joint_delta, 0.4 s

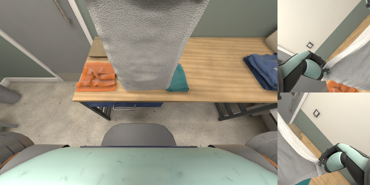R joints 127 71 -65 117 136 -119 116, 390 -126 1316, 10 0 -100, 100 0 10, 0, tips 14 38 102, 19 50 105, 4 49 104. L joints 117 60 -50 115 141 -137 131, 391 97 1316, 10 0 -99, -99 1 -10, 0, tips 15 -36 103, 19 -50 105, 6 -46 104. Torso joints 272. Base. Head 0 57. Camera 110 0 1380, 46 0 -89, 0 -100 0

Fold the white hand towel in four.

Rt505530481i497475487m500489494 Lt503468479i497525486m498510494 B500500500 E499500
